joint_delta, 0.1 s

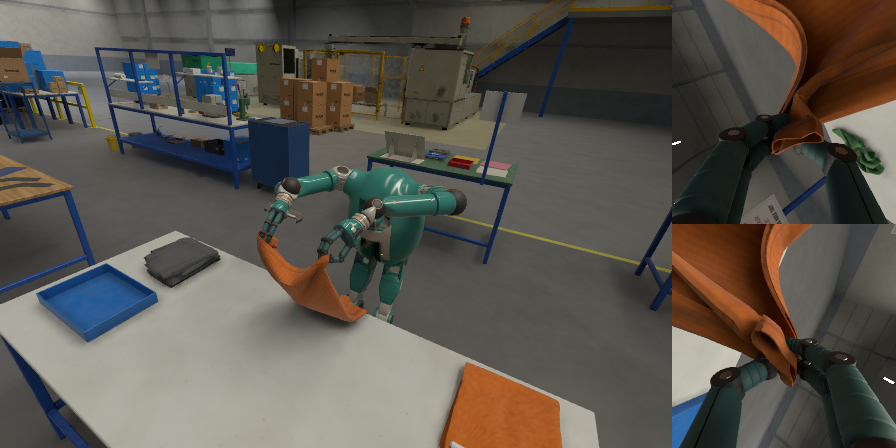R joints 92 41 -45 72 46 -59 13, 760 -100 402, 87 23 -44, 30 47 83, 0, tips 0 -4 141, 12 6 145, -12 5 145. L joints 114 54 -89 78 62 -39 34, 746 113 401, 87 -24 -43, -28 46 -84, 0, tips 0 8 145, 12 -2 145, -12 -3 148. Torso joints 471. Base. Camera 1418 522 909, -78 -44 -45, -51 86 5

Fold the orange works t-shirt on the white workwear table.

R500503502509500494504500t500520488i500481490m500482490 L503505501508499495503500t500470481i500521488m500526485 B500500500
